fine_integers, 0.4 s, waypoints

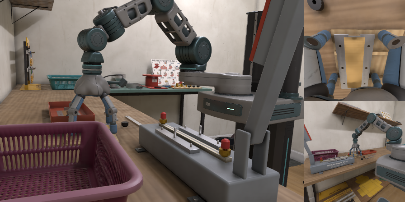R 603 -89 30, 0 0 -100, 88 47 0, 148, tips 0 -83 157, 83 0 157, 0 83 158, -83 0 157. Camera 871 664 230, -54 -83 -15, -84 54 3
60332,-8878,2971,16103,26960,-40,14775,0,-8332,15718,8322,0,15743,0,8343,15767,-8287,0,15726

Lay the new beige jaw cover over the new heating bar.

60327,-8899,2571,15956,27021,-18,14599,0,-8043,15715,8092,0,15738,0,8149,15766,-8006,0,15722
